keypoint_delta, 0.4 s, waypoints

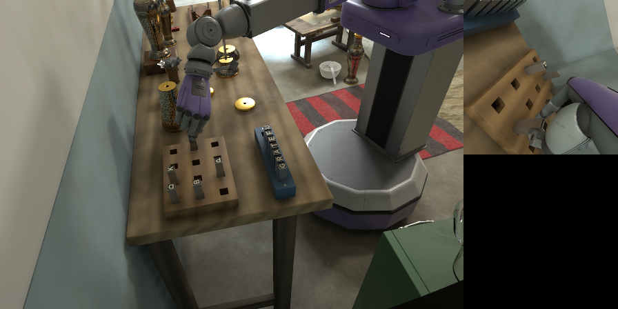R -140 492 599, -41 91 -7, 16 0 -99, 0, tips 15 36 122, 16 61 122, 7 34 83, -8 30 75, -17 31 67. Base. Camera 564, -6 69 72, 100 9 0

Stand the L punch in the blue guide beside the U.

R511446497502501510498501509t502521491i503482494m500498494r500498494l501499493 B500500500
